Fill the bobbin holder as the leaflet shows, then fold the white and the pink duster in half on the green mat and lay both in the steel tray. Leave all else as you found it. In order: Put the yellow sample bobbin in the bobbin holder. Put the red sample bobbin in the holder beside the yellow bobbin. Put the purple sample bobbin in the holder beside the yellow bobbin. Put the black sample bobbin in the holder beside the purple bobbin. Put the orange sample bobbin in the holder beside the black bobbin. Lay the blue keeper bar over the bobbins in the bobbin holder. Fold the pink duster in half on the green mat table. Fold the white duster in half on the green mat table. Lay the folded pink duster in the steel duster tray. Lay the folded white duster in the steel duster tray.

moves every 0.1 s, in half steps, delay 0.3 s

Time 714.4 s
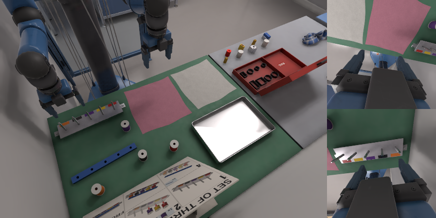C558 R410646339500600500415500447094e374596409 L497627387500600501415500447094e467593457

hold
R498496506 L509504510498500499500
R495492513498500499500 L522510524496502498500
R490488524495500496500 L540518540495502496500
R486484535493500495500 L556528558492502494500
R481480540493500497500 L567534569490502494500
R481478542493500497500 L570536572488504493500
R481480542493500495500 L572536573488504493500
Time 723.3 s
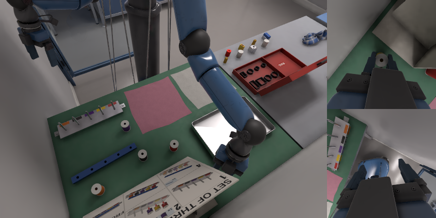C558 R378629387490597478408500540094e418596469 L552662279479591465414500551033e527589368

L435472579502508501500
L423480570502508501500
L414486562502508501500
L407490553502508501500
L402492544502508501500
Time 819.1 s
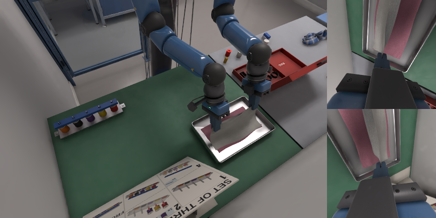C558 R554655324521590462544456422003e492599407 L599656349522590462456544578002e571608449

R493528512 L493528512504500502500
R495514507502500501500 L497512507
L498504504
hold
hold
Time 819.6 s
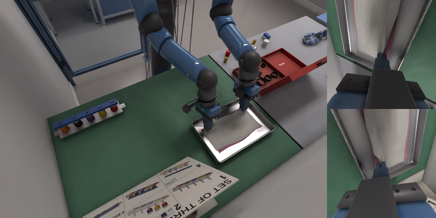C558 R551667329519592465545460420003e490602411 L596667354519592466455539580002e570610453

hold
hold
R499498502
hold
hold
hold
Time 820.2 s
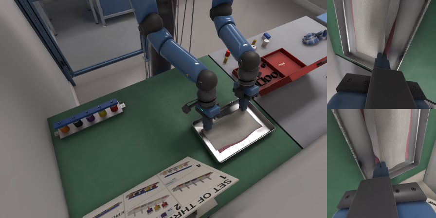C558 R551668330519592466545461420003e490602410 L596668355519592466455539580002e570610453

R500498500500500500517 L500500500500500500518
hold
hold
hold
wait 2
R496492505 L498492504
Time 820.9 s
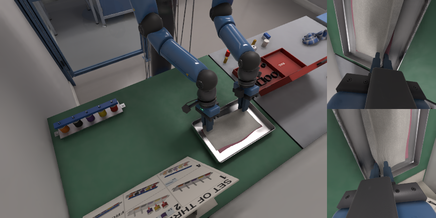C558 R551667330519592466545461420015e490602411 L596668355519592466455539580012e570610453

R493478512 L493476512
R487460521498500499508 L486458523498500499507
R483440530 L483440532
R476434542497500497524 L476434542498500499524
R471434551 L471434549496500498500
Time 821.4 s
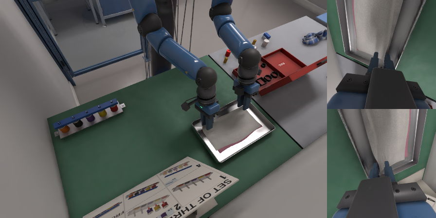C558 R550664331519592466545461420020e488603412 L595664356519592466455539580020e569610455

R466438557498500499540 L468438556496500498532
R464442561498500499534 L463442563
R465446564498500499539 L463446563498500499528
R466448562498500499500 L466450562
R471458551498500499519 L471458551501500498514
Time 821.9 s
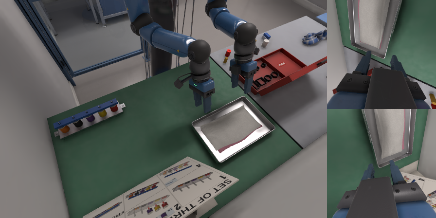C558 R542646345521591463544458421054e480608424 L588646370520591463455542579065e567612467

R478472537 L478470537
R489484521 L487484521500500500500
L495494507
R500500500
hold
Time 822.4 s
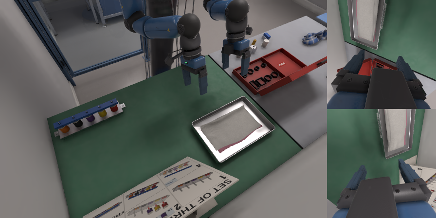C558 R535635359522590462544456422094e471611434 L580635384521590462456543579094e566612479

hold
hold
hold
hold
hold
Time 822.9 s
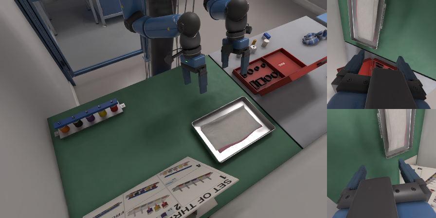C558 R535634359521590462544457422094e471611435 L580635384521590462456543579094e566612480

hold
hold
hold
hold
hold
hold
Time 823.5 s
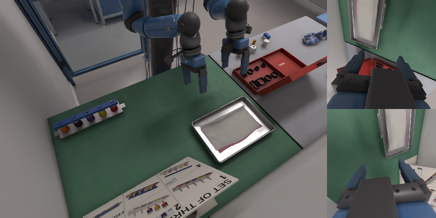C558 R535634359521590462544457422094e471611435 L580635384521590462456543579094e566612480

hold
hold
hold
hold
hold
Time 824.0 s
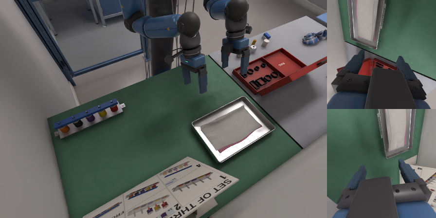C558 R535634359521590462544456422094e471611435 L580635384521590462456543579094e566612480

done
